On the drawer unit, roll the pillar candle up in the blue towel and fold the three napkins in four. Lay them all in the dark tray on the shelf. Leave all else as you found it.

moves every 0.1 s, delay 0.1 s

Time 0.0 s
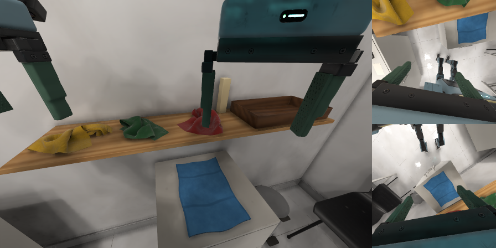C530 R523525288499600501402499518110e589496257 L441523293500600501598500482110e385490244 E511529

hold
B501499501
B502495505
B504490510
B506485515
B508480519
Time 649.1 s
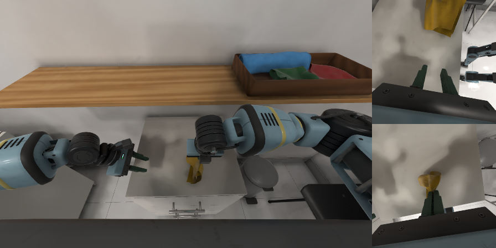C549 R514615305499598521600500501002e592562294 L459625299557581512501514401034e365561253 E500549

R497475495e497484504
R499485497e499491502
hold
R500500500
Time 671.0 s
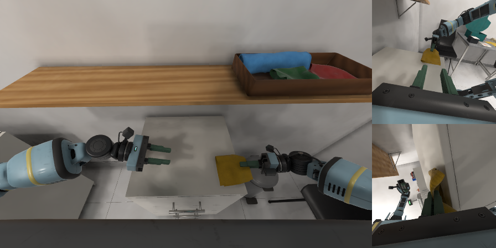C549 R560637306406533508533594500002e637576243 L486606299595531503502504400034e371575255 E500549

R499495500500500496500
hold
R500500500
hold
R500499500500500499500
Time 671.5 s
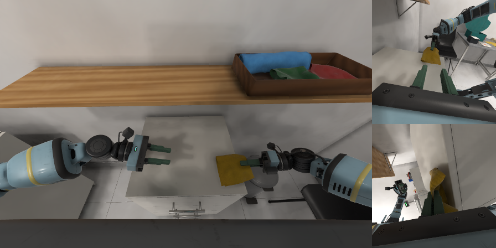C549 R560635306407537508537593500002e638573243 L486606299595531503502504400034e371575255 E500549

R498495500500500494500
R495491499500500490500
R494489499500500488500
R495489500500500487500
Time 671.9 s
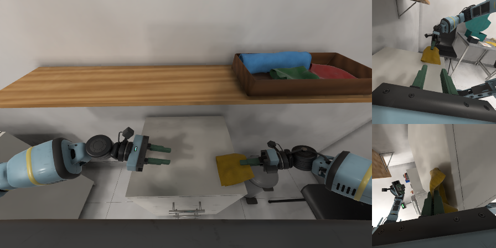C549 R559632306412546508546589500002e640568243 L486606299595531503502504400034e371575255 E500549

R495489500500499487500
R495489499500499488500e502483506
R494489499500500488500
R494490500500500487500
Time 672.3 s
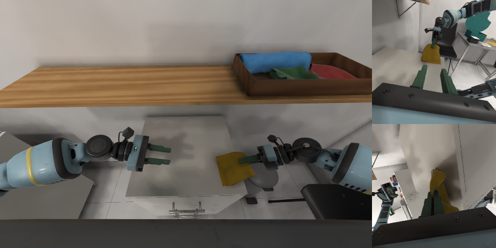C549 R557628306421561508562579501002e641562245 L486606300595531503502504400034e371575255 E500549

R493491500499500487500 L500500500
R493490500499500487500
R494491499500500487500
R494491500500500488500
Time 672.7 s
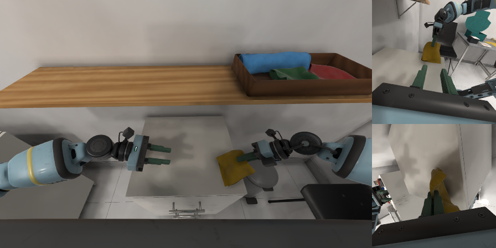C549 R554623306435575508576566501002e640558249 L486606300595531503502504400034e371576255 E500549

R497494500500500493500
R499498500
hold
hold
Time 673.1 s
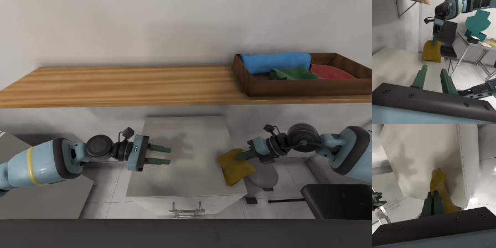C549 R552621306441581508581559501002e639558251 L486606300595531503502504400034e371576255 E500549

hold
hold
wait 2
R498497500500501494500
R496493499501501489500
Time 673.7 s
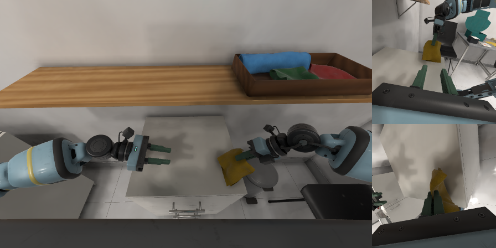C549 R552621306442581508581558501002e639558252 L486606300595531503502504400034e371576255 E500549

R494491499502501487500
R495492499502500487500
R495492499501500488500
R495491500501501488500
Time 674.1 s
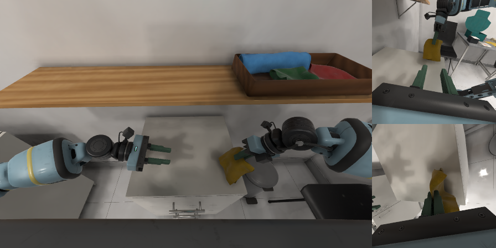C549 R550618305456589510590544501002e637556256 L486606300595531503502504400034e371575255 E500549

R496491501502501488500
R496490502503501488500
R496490501502500489500
R495490501502500489500
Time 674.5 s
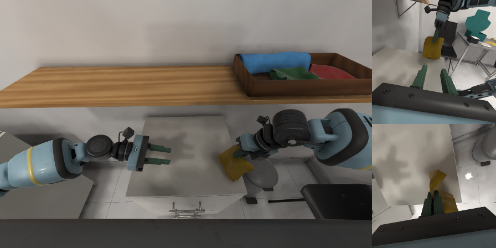C549 R548614306472595514596528501002e632555264 L486606300595531503502504400034e371576255 E500549

R495490501502500489500
R496491501502501490500
R498494501501501493500
R499498501501500497500
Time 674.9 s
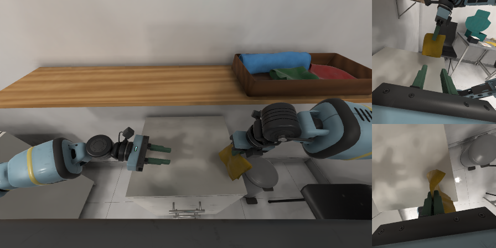C549 R546610306487598517599513501002e626552272 L486606300595531503502504400034e371576255 E500549

R500500500
hold
hold
hold
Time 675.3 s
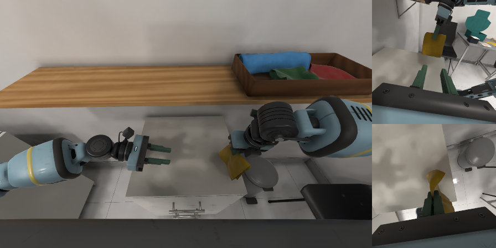C549 R546609306490598518599510501002e625552274 L486606300595531503502504400034e371576255 E500549

hold
hold
hold
hold
R497491498501500499500e497492504
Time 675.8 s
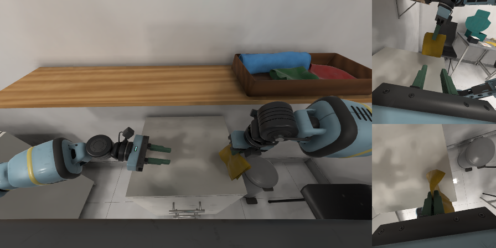C549 R546609306490598518599510501002e625552274 L486606300595531503502504400034e371576255 E500549

R494482496503500497500
R492478495503500496500
R492477495503500496500
R491472496504500498500
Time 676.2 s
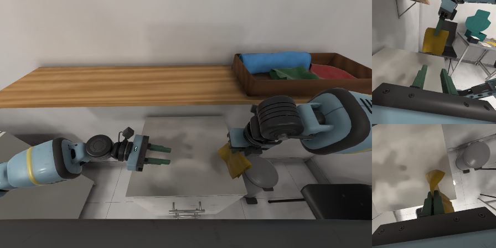C549 R543601304494598521600506501002e623548276 L486606299595531503502504400034e371575255 E500549

R490465496504500499500
R489462496503500500500
R489462496503500500500e490476507
R490462496504500500500e491474505
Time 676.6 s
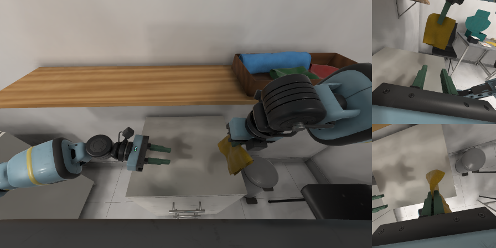C549 R538584303494596527600505501002e617538281 L486606299595531503502504400034e371575255 E500549

R492462497504501500500
R502464498503500499500
R515466500
R521466500501500499500
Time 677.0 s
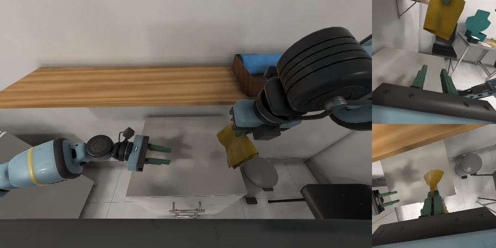C549 R538570302495595532600505502002e616532281 L486607300595531503502504400034e371576255 E500549

R522467500502501499500
R521467500502500498500
R521467500501500498500
R521467500501500498500
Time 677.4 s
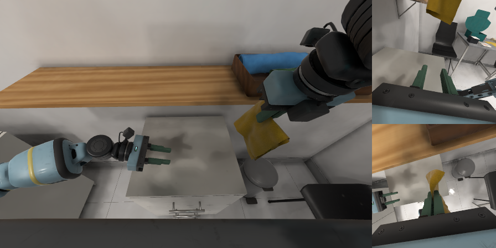C549 R547556302497594534600503502002e622526275 L486607300595531503502504400034e371576255 E500549

R521467501502500499500e509486483
R521467501502500499500e509482480
R521466500e508483481
R521466499501500498500e506487485
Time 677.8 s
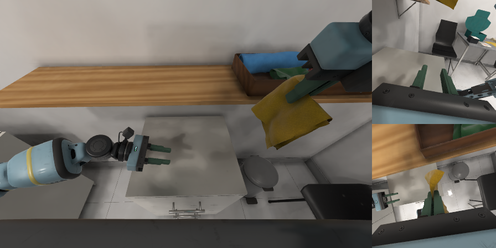C549 R556541302498593536600502501002e626520267 L486606299595531503502504400034e371576255 E500549

R520468501501500498500e504490489
R521472505e504494491
R522476509e504498493
R523479512
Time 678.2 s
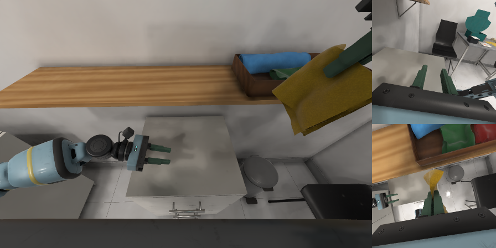C549 R566528303499593537600500501002e628516262 L486606300595531503502504400034e371575255 E500549

R523478512501500500500
R523478512
R523479512
R522479512e500491494
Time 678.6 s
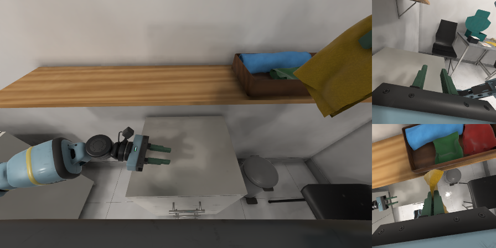C549 R577517309499593537600501502002e629515260 L486606299595531503502504400034e371575255 E500549

R522480512e500488491
R524486515e500493494
R525495519e500500500
R525499522499500500500e500502502
